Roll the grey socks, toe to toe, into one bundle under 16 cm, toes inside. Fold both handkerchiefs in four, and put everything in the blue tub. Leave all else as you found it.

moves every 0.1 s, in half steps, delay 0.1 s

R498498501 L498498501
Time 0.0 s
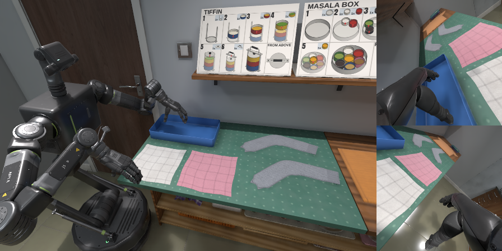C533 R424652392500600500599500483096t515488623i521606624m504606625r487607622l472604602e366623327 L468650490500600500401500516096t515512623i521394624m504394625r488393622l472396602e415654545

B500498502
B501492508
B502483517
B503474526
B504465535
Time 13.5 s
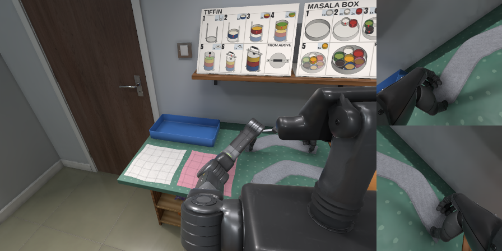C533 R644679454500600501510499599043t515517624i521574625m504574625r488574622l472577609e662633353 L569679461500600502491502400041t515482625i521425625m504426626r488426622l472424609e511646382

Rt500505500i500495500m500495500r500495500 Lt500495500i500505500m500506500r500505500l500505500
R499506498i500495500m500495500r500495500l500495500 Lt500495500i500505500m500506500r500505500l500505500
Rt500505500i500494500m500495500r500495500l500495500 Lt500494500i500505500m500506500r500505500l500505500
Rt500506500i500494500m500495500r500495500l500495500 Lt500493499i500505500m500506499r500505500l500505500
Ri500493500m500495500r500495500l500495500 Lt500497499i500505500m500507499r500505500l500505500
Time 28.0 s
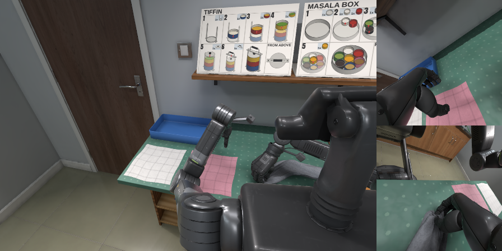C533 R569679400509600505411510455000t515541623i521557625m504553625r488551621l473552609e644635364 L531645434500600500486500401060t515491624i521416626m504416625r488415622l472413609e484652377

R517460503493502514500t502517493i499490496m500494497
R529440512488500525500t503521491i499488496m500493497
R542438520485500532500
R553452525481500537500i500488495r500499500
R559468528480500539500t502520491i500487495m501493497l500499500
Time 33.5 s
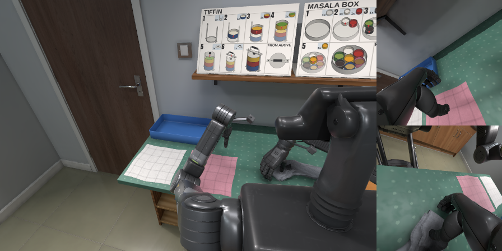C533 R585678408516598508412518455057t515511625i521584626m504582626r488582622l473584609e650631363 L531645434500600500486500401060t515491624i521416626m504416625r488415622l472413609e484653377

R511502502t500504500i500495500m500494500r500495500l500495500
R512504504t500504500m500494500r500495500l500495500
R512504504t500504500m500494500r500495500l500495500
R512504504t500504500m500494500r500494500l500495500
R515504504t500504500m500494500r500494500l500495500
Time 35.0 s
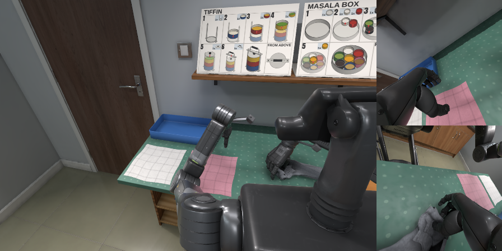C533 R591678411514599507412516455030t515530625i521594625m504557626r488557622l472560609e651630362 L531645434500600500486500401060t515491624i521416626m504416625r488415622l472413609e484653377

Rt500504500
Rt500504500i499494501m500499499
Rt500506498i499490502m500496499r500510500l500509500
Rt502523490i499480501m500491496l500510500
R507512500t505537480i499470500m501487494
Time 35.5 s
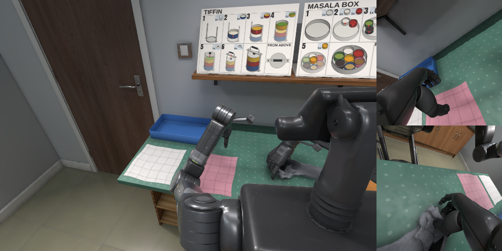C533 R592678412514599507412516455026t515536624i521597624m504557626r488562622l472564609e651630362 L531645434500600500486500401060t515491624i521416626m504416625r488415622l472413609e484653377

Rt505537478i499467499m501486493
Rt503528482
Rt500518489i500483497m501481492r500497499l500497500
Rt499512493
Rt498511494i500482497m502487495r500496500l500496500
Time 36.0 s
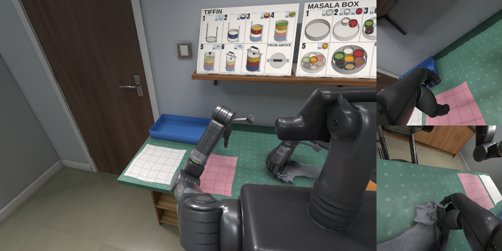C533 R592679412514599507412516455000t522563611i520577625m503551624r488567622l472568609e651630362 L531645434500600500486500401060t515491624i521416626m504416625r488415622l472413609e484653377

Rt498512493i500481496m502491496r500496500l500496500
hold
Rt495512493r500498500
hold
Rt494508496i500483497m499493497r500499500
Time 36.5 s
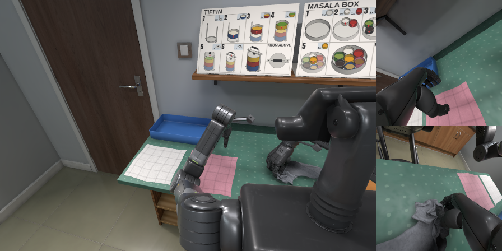C533 R592679412514599508412516455000t526566612i520577625m506545623r487561622l472563609e651630362 L531645434500600500486500401060t515491624i521416626m504416625r488415622l472413609e484653377

Rt493504499i500486498m499494498r500499500l501499500
hold
Rr500499500l500499500
Rt493502500i501487498r500498500l500499500
Rt493500501i501488498m500497498l500499500
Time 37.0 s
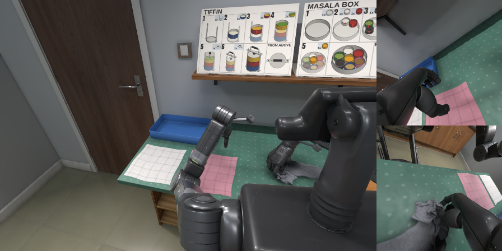C533 R592678412515599508412516455000t525566613i520578625m505542623r487560622l472562609e651630362 L531645434500600500486500401060t515491624i521416626m504416625r488415622l472413609e484653377

Rt493497502i501489498m500498499l500499500
R507504500500502500500t493498502l500499500
R518482502497506507500t493499501
R531460503494514513500
R537450502494520521500
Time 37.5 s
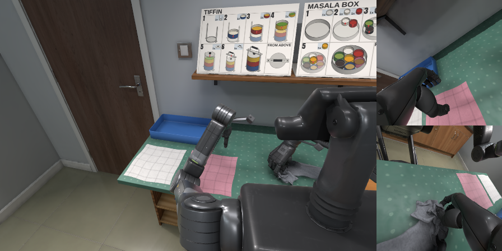C533 R593678412513599506411514456000t524565614i520578625m504542623r487558622l472560609e652630362 L531646434500600500486500401060t515491624i521416626m504416625r488415622l472413609e484653377

R538458499492522524500
R538470499492524527500e537500468
R537478502492526527500
R538482499493526526500
R538486499496528527500
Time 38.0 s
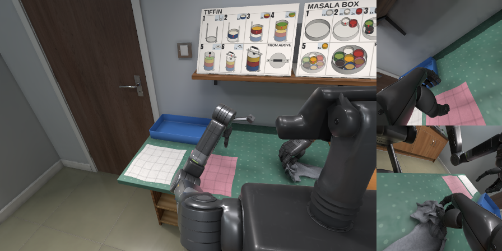C533 R601669413493600499404493474000t524564614i520578625m504542623r487558622l472560609e661630355 L532645434500600500486500401060t515491624i521416626m504416625r488415622l472413609e484652377

R538490499496528527500
R539492498498528526500
R539496498499528524500
R539500498499530524500
R541506497499530524500
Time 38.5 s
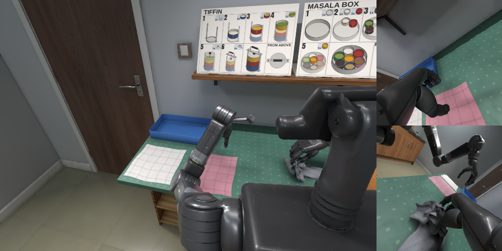C533 R611667413470595501405470499000t523564614i520578625m504542623r487558622l472560609e669634344 L532645434500600500486500401060t515491624i521416626m504416625r488415622l472413609e484652377

R541510497500532522500
R541512497502532521500t495501500
R538516496503530519500
R536520496505528518500
R531522496506526516500e517512453
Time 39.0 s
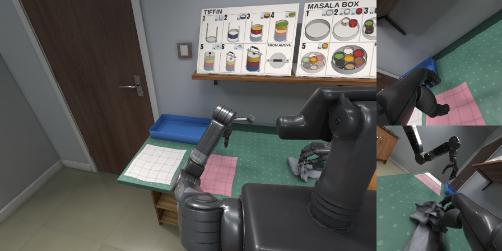C533 R621670413455588512415453523000t523564615i521578625m504542623r487558622l472560609e676639331 L532645434500600500486500401060t515491624i521416626m504416625r488415622l472413609e484652377

R524520496503520512500
R518516498503514508500
R509508499501508504500
R503500498501504502500
R499498498
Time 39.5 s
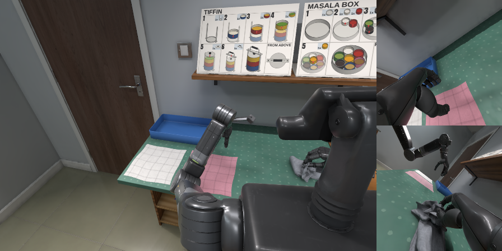C533 R626674413450584520423446532000t523564615i521578625m504543623r487558622l472560609e678641323 L532645434500600500486500401060t515491624i521416626m504416625r488415622l472413609e484653377

hold
hold
hold
hold
R496496498
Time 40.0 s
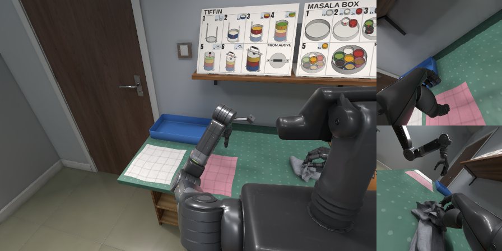C533 R626674413450584521423446533000t523564615i521578625m504543623r487558622l472560609e678641322 L532645434500600500486500401060t515491624i521416626m504416625r488415622l472413609e484653377

hold
hold
R497498499
hold
Rt495501500
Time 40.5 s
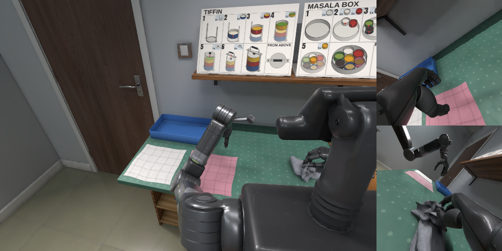C533 R625674413450584521423446533000t523564615i521578625m504543623r487558622l472560609e678641322 L532645434500600500486500401060t515491624i521416626m504416625r488415622l472413609e484653377

Rt494494503i500491499m500504500r500504501l500504501
R499496498t493472509i500498500m500517503r500514501l499513501
Rt493457510i500505500m499535503r500519500l500517501
R499494498t493454507i500508500m500538502r500521499l499518500
R504480495497500492500t494458501i500508500m501527499r500514499l501515499
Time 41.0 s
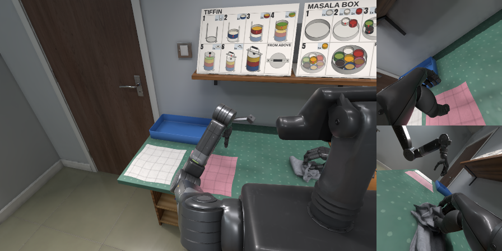C533 R625674413450584521423446533011t519543622i521577625m504559626r487571622l472572611e678641322 L532645434500600500486500401060t515491624i521416626m504416625r488415622l472413609e484653377

R512462492493500483500t496468497i500503500m501511499
R511452495491494475500t498477496l501504499
R501452502493486471500t499490498
R487462509495478470500t501507501m500499500
R478474514495474470500t501513503
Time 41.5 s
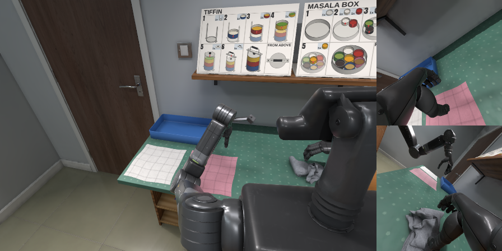C533 R627665412464592514413461530075t513495622i521584625m504585625r487585621l472587609e680634325 L532645434500600500486500401060t515491624i521416626m504416625r488415622l472413609e484653377

R472484516494472473500t501512502
R469488518497472473500
R467490519497472473500
R464492519497470473500
R463496517497470473500e458472566
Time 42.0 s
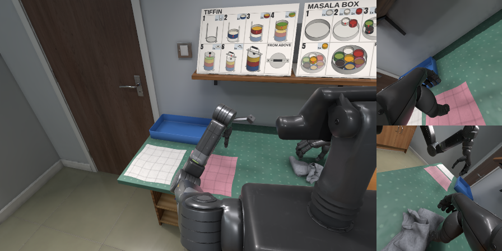C533 R622663416482598505402481512061t515509624i521584625m504584625r487585621l472587609e674630341 L532645434500600500486500401060t515491624i521416626m504416625r488415622l472413609e484653377

R462500515497472471500
R462504511498478468500
R459510508500484467500
R461518502501490468500
R463522498503494472500
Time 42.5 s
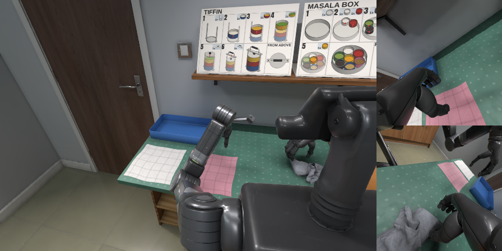C533 R614664420509600501401509490061t515509624i521584625m504584625r487585621l472587609e664624355 L532645434500600500486500401060t515491624i521416626m504416625r488415622l472413609e484652377

R471522495503498476500
R478516495502500482500
R486510497502500489500
hold
hold
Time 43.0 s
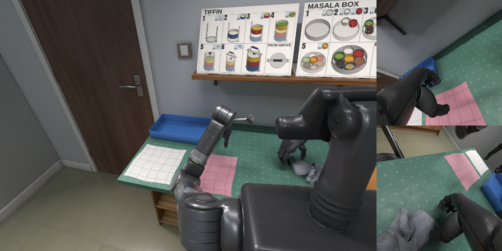C533 R609669420524597503404525489061t515509624i521584625m504584625r487585621l472587609e659623359 L532645434500600500486500401060t515491624i521416626m504416625r488415622l472413609e484652377

hold
hold
hold
hold
hold
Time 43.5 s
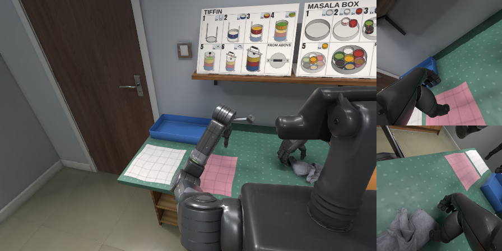C533 R609669420525597503404525489061t515509624i521584625m504584625r487585621l472587609e659623359 L532645434500600500486500401060t515491624i521416626m504416625r488415622l472413609e484652377

R507492486503510505500t500504500i500496500m500496500r500496500l500497500
R516488473509518511500t500505500i500495500m500495500r500495500l500496500
R525486462513526516500t500505500i500495500m500495500r500495500l500496500
R526486459517526518500t500505500i500496500m500496500r500496500l500496500
R528494455517526518500t501510500i500495500
